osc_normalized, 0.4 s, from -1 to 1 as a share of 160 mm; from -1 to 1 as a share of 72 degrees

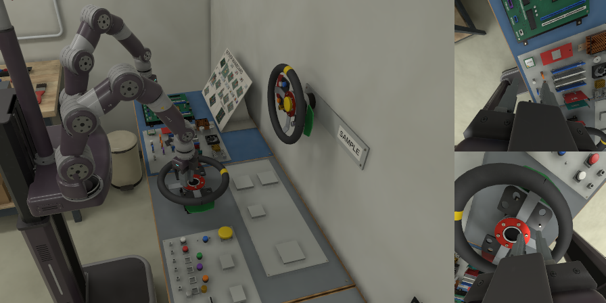R 411 -128 998, 0 0 -100, -75 -66 0, 24. L 333 393 1062, 1 0 -100, 87 -50 1, 46. Base. Camera 247 -1178 1951, 23 76 -61, 96 -28 2

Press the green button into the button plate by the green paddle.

[-0.029, -0.655, 0.087, 0.008, -0.004, -0.139, 0.48, 0.001, -0.002, 0.001, 0.000, 0.000, 0.000, 0.02, 0.000, 0.000, 0.000]
